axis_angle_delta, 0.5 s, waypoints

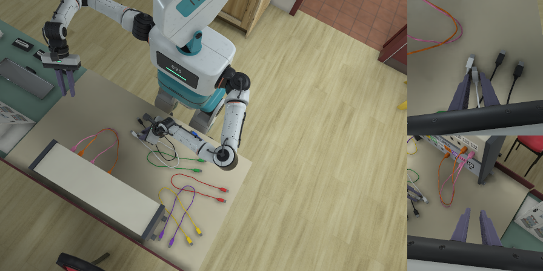R 445 -343 1029, 42 28 -86, 55 -84 0, 24. L 351 -44 797, 13 -48 -87, -97 -26 0, 24. Base. Camera 710 347 2099, -38 -10 -92, -54 83 13

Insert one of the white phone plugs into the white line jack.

right position: 0.0 0.0 0.0
left position: 0.0 0.0 0.0; rotation: 0.15 -0.96 0.24 0.1; gripper: 0.0
base: 0.0 0.0 0.0
